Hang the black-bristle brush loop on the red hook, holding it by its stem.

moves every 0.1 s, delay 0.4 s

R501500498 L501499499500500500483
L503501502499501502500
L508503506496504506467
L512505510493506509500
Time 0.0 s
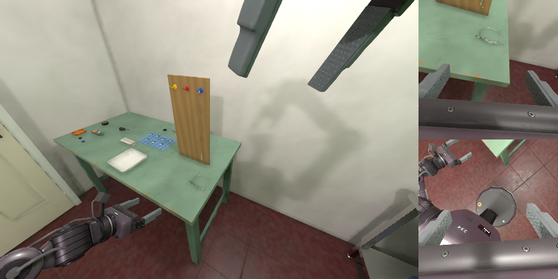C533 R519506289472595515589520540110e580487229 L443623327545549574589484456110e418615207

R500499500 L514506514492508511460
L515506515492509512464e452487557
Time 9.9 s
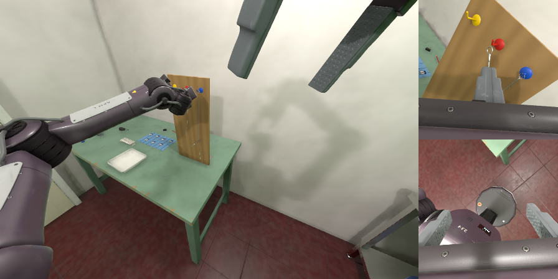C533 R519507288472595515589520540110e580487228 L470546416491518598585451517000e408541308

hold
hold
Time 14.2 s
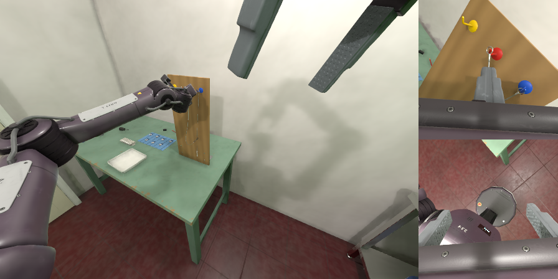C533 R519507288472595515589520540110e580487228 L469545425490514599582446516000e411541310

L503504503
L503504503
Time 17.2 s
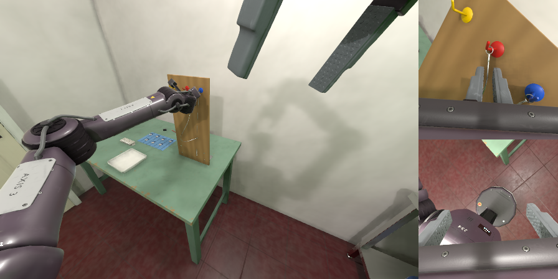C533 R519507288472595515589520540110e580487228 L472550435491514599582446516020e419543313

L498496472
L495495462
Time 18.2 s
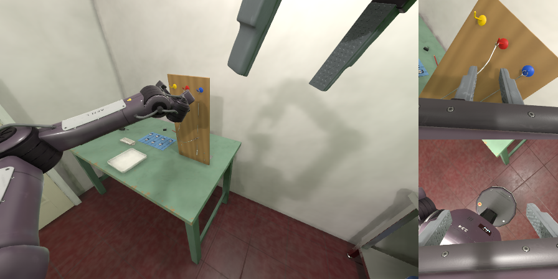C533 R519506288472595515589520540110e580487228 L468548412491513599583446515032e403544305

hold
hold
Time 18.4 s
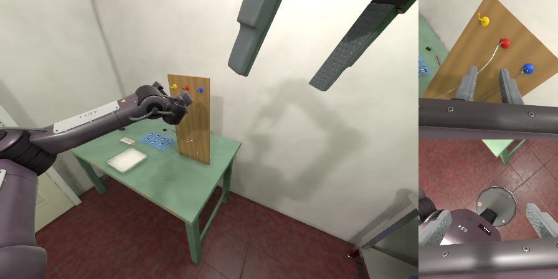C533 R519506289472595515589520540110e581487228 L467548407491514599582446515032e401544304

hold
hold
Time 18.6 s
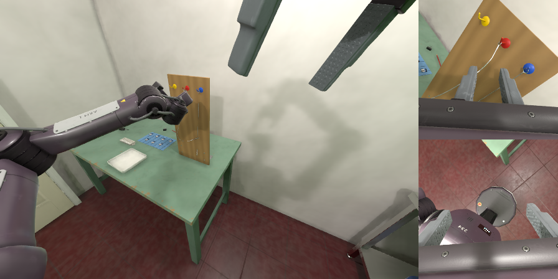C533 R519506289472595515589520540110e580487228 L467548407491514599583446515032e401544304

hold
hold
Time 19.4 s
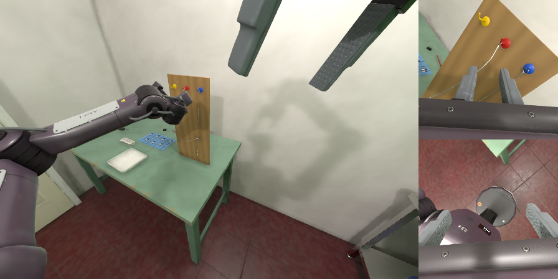C533 R519506289472595515589520540110e580487228 L467548407491514599582446516032e401544304

hold
hold
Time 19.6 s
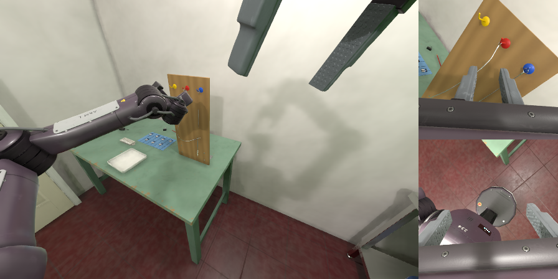C533 R519506288472595515589520540110e580487228 L467548407491514599582446516032e401544304

hold
hold
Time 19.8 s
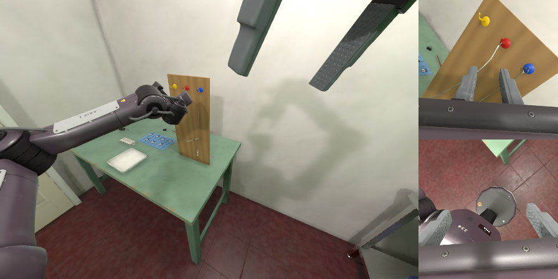C533 R519506288472595515589520540110e580487228 L467548407491514599582446516032e401544304

hold
hold
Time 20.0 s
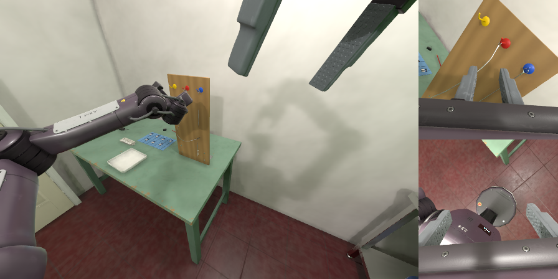C533 R519506288472595515589520540110e580487228 L467548407491514599582446516032e401544304

hold
hold
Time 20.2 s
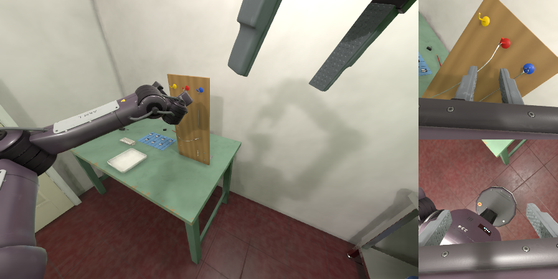C533 R519506288472595515589520540110e580487228 L467548407491514599582446516032e401544304

hold
hold
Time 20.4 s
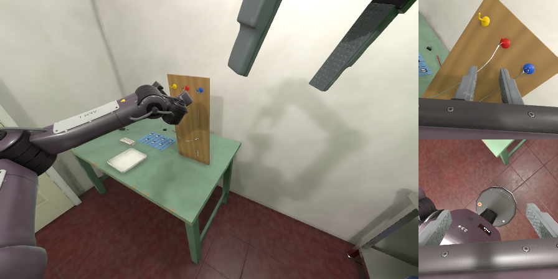C533 R519506288472595515589520540110e580487228 L467548407491514599582446516032e401544304

hold
hold
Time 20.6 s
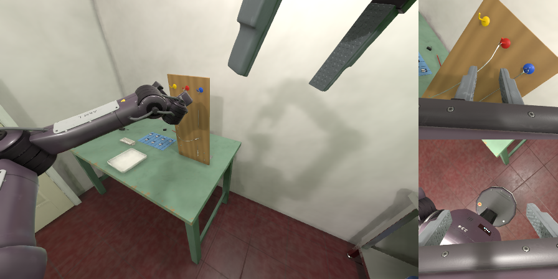C533 R519506288472595515589520540110e580487228 L467548407491514599582446516032e401544304

done
